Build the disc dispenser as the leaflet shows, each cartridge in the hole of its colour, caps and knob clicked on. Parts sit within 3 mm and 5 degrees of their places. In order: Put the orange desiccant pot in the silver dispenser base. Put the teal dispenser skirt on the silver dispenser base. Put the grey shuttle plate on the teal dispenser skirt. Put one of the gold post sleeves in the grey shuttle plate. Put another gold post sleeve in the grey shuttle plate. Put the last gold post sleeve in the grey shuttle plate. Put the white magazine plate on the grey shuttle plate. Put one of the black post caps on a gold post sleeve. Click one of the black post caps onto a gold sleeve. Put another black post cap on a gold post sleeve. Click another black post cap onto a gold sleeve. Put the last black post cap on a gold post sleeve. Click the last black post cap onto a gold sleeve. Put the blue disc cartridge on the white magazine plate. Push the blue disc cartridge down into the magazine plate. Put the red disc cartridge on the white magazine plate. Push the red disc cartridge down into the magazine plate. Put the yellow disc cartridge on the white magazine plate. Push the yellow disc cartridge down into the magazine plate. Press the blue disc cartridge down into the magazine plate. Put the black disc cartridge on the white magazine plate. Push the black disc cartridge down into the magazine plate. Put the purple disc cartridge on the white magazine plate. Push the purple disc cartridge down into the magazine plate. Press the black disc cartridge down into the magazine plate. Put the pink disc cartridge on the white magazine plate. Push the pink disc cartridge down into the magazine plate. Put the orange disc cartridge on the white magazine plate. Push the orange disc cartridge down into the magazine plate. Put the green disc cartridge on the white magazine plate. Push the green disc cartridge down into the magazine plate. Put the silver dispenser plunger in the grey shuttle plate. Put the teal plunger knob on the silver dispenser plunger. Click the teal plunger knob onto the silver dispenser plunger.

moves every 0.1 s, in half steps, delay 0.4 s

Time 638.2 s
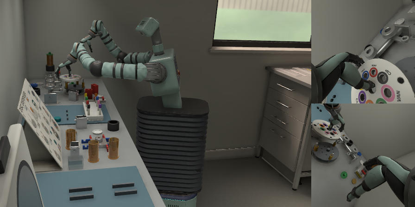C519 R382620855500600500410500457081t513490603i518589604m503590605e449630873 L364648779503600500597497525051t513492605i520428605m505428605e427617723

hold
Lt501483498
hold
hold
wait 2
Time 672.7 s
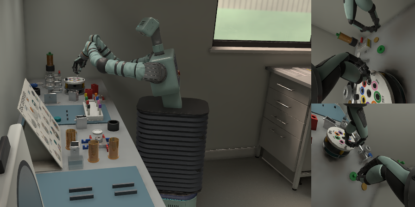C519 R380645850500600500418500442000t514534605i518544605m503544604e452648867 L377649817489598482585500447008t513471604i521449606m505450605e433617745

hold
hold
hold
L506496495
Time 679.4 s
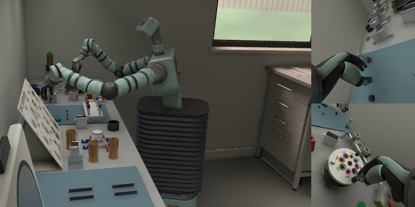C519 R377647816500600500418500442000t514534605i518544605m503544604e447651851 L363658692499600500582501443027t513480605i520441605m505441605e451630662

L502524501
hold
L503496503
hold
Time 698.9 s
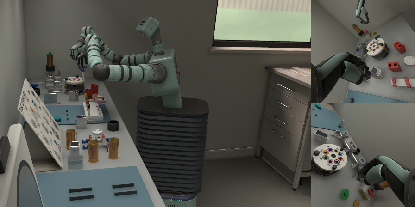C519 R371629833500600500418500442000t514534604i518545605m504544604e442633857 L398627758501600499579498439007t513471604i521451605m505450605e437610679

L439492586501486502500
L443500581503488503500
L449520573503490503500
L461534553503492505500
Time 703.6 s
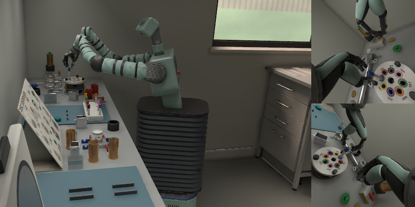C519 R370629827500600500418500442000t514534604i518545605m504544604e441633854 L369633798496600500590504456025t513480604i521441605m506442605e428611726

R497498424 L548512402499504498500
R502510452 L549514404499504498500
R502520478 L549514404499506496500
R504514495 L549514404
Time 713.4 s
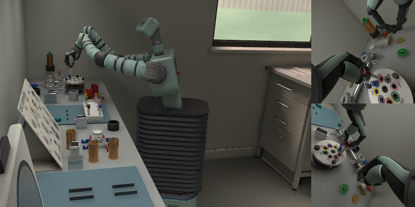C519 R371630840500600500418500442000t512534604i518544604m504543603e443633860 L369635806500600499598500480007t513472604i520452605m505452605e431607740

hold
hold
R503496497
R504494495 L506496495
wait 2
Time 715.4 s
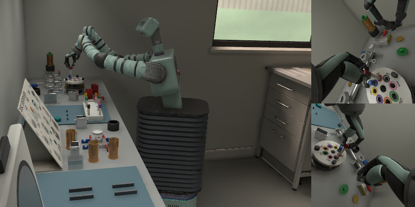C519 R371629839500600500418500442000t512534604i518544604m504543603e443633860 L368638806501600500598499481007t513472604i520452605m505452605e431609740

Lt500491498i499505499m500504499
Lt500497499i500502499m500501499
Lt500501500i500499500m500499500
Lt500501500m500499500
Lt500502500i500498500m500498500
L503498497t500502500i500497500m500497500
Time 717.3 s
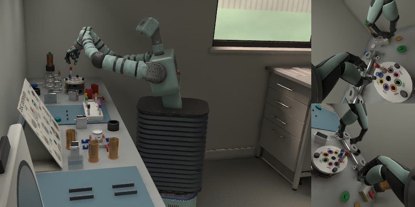C519 R371629828500600500418500442000t512534604i518544604m504543603e442633855 L374628795500600499597500475026t512480604i520442605m506442605e428606725

R503516484 L550518408499514498500
L550518408499516498500
L550518408501516498500
L550520408501514498500
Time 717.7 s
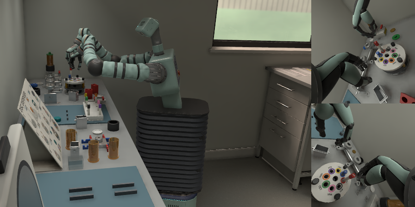C519 R369630808500600500418500442000t512534604i518544604m504543603e439633844 L385632774500600500594500465026t512480604i520442605m506442605e429611699

L551522407499514498500
L550524408499514498500
L545534419498512499500e578518427
L539544432498510499500
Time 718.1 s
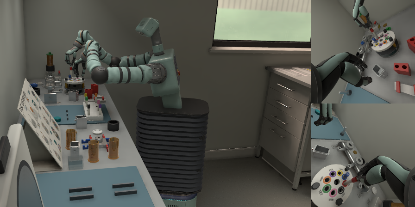C519 R369632805500600500418500442000t512534604i518544604m504543603e439634843 L395636754499600500589501454026t512480604i520442605m506442605e439615676

L525548459499506498500
L510544486
L502524501
L501506502500502500500
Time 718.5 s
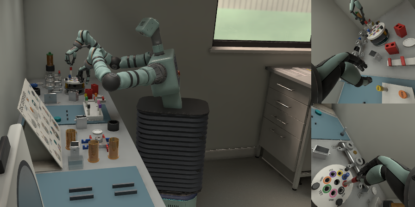C519 R369632805500600500418500442000t512534604i518544604m504543603e439634843 L405643734499600500584501446026t512480604i520442605m506442605e456618657

hold
hold
hold
hold
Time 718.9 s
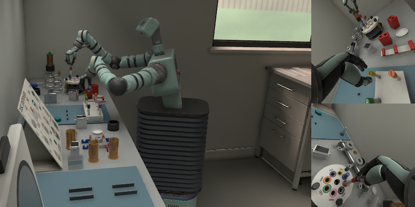C519 R369632805500600500418500442000t512534604i518544604m504543603e439634843 L408652729500600500583500444026t512480604i520442605m506442605e463621652

R503498505 L501496504
R503498505 L500496506
hold
R503496503
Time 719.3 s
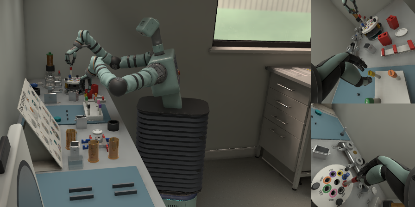C519 R369632805500600500418500442000t512534604i518544604m504543603e439634843 L408652729500600500582500443026t512480604i520442605m506442605e463621652

hold
hold
hold
hold
hold
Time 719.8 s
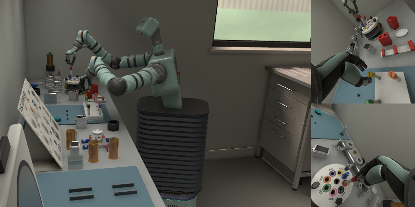C519 R369632806500600500418500442000t512534604i518544604m504543603e439634843 L408652729500600500582500443026t512480604i520442605m506442605e462621652

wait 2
R502508501 L501508502
R502518501 L502520501
R502522501 L502522501
R503524503 L503518503
R503534503e508526494 L503510503
R501542502t501503500i500502501 L499502502
R499548504t501505499i501503501
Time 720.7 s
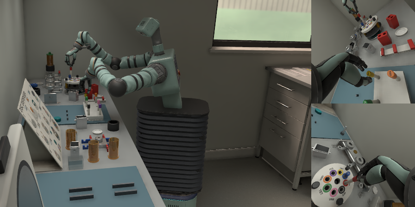C519 R369635806500600500418500442000t512534604i518544604m504543603e440636844 L408655729500600500582500443026t512480604i520442605m506442605e462623652

R498550506t502507499i501505502m499501501
R498548506t502508498i501505502
R501542504t502507497i500505502
R503530505 L501496502
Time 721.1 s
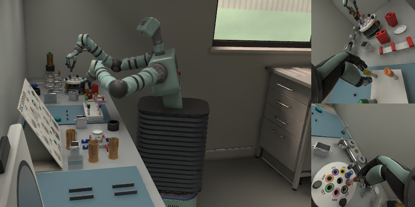C519 R370639805499600499418499442000t512533604i517542604m504543603e441640843 L408657729500600500582500443026t512480604i520442605m506442605e463624652

hold
Rt500497500i499496498m501500500
Rt500497501i499493497m502500500
R500508506i499491497
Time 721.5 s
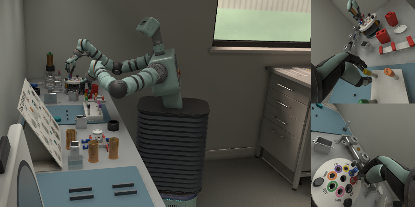C519 R369647805499600499418499442000t513537604i518546605m503544604e443644844 L408658729500600500582500443026t512480604i520442605m506442605e463624652

R502496507t500499501i499491497m501501501
R503484505t500498501m500502502
R503476503t500501500i500497499m499503502
R506480502i501501501m499501501
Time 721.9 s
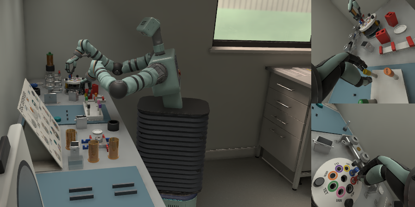C519 R369647805499600499418499442000t513535603i517545604m504543603e443645844 L408658729500600500582500443026t512480604i520442605m506442605e463624652

Ri501503501m499499499
hold
hold
R501498502500508500500t500497500i502505501m502505501
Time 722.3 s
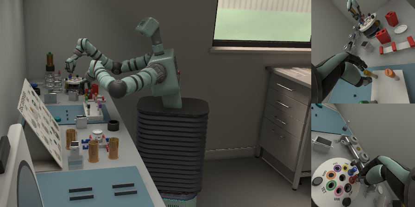C519 R369645806500600500418500442000t512532605i516540603m504545605e442643844 L408658730500600500582500443026t512480604i520442605m506442605e463624652

R502498501500516500500t500491500i502511501m502510501
R504498501500524500500t500489500i502511501m502511501
R504500501500530500500i501508500
R502502501500532500500
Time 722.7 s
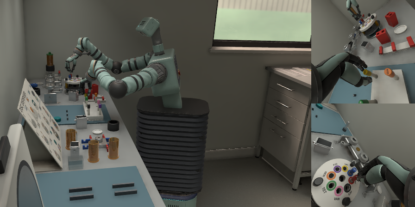C519 R369644806500600500418500442000t512534604i518544604m504544604e442642844 L408657729500600500582500443026t512480604i520442605m506442605e463624652

R502502501500532500500
R502500499500532500500
R502500499500534500500
R502500501500530500500
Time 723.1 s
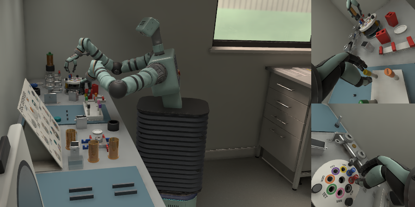C519 R369645806500600500410500457018t512524604i520555605m506555605e442644844 L408657729500600500582500443026t512480604i520442605m506442605e463624652

R501500502500526500500
R502498501500518500500
R504498501500512500500
R504498501502508501500
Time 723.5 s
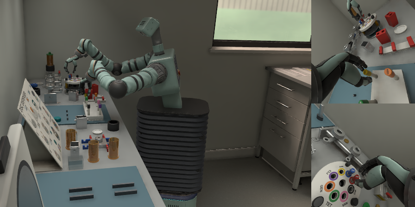C519 R369645805500600500402500482021t513523604i520556605m506556605e442645842 L408657729500600500582500443026t512480604i520442605m506442605e463624652

R504498501500504500500
hold
R503498503500502500500
hold
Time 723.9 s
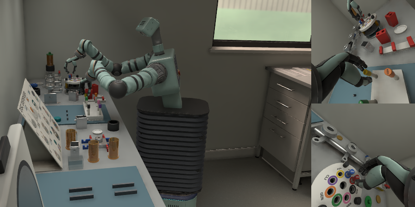C519 R369646805500600500400500497021t513523604i520556605m506556605e442645840 L408657729500600500582500443026t512480604i520442605m506442605e463624652

hold
hold
hold
hold
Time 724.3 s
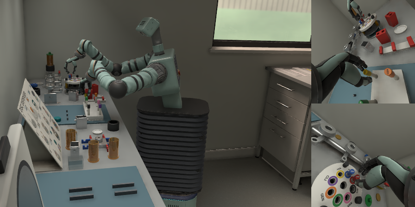C519 R369646805500600500400500499021t513523604i520556605m506556605e442645839 L408657729500600500582500443026t512480604i520442605m506442605e463624652

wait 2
R501504502
R501510502
R503512503
R503512503
hold
R504500501
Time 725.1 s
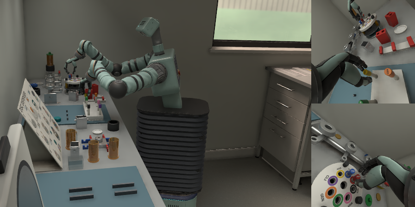C519 R369647805500600500400500499021t513523604i520556605m506556605e442645839 L408657729500600500582500443026t512480604i520442605m506442605e463624652

hold
hold
Rt500503500i500498500m500497500
Rt500505500i500496500m500495500
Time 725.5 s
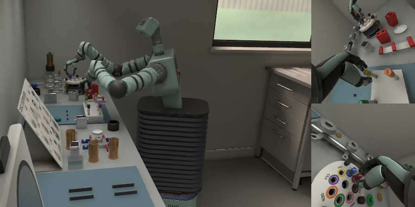C519 R369649806500600500400500500021t513523604i520556605m506556605e443647840 L408657729500600500582500443026t512480604i520442605m506442605e463624652

Rt500505500i500496500
Rt500505500i500495500m500495500
Rt500504500i500495500m500496500
Rt500501500i500499500m499499500
Rt501505498i499498499m499498498
Rt501510496i499497498m499496497
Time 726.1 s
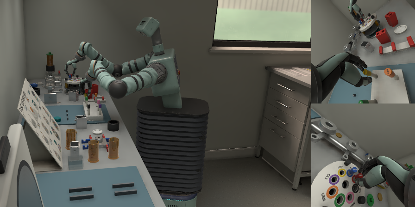C519 R369650806500600500400500500013t513526604i520553605m506552605e443647840 L408657729500600500582500443026t512480604i520442605m506442605e463624652

Rt501511496i499495498m500495498
R503496505t501511496
R504496507t501510497i499494498
R504496507
R504496507
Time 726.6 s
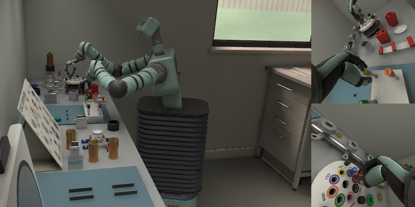C519 R369650806500600500400500500008t513529604i520551605m505549604e443647840 L408658729500600500582500443026t512480604i520442605m506442605e463624652

hold
hold
hold
Rt500505499i500497499m500498499
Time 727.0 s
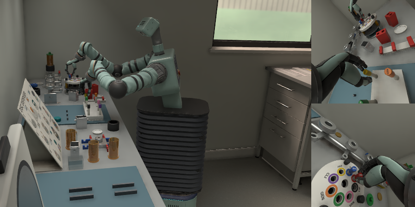C519 R369650806500600500400500500008t513530604i520551605m505549605e443647840 L408658729500600500582500443026t512480604i520442605m506442605e463624652

R504496501t500501500i500500501m500500501
Rt500499500i500501500m500501500
Rt500498500i500502500m500502500
Ri500502499m500502499
Rt500497500i500503500m500503500
Rt500497500i500503500m500503500
R502496501t500497500i500501500m500504500
Rt500497500
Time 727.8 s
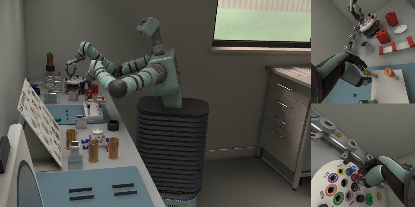C519 R369650807500600500400500500012t513528604i520553605m505551605e443647841 L408657730500600500582500443026t512480604i520442605m506442605e463624652

Ri499500500
Ri500501500
hold
hold
